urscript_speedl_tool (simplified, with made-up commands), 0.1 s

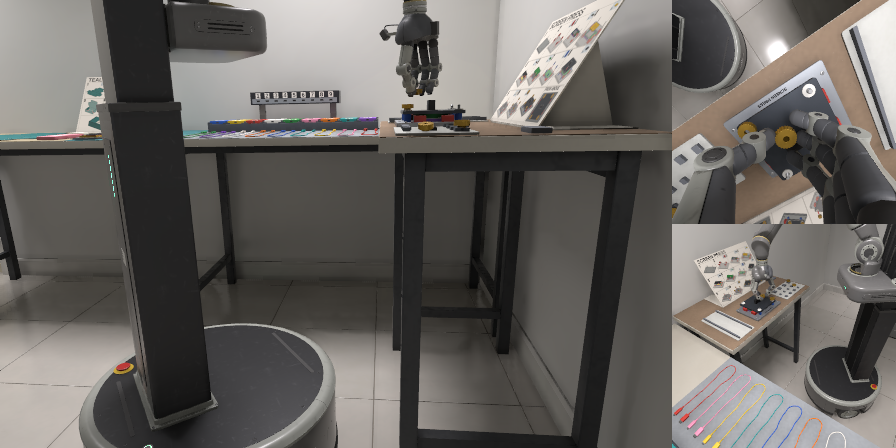R 212 -40 1231, 5 100 6, 65 -8 75, 25, tips 0 -23 175, 30 15 176, 0 26 179, -30 15 176. Base. Camera 909, -1 26 97, 100 2 0

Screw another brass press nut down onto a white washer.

speedl(in_tool([0.099, 0.116, 0.007, -0.01, 0.15, -1.87]), a=5)
rq_move(238)
set_thumb([0.000, 0.000, 0.000])
set_index([0.000, 0.000, 0.000])
set_middle([0.000, 0.000, 0.000])
set_ring([0.000, 0.000, 0.000])
set_base([0.000, 0.000, 0.00])
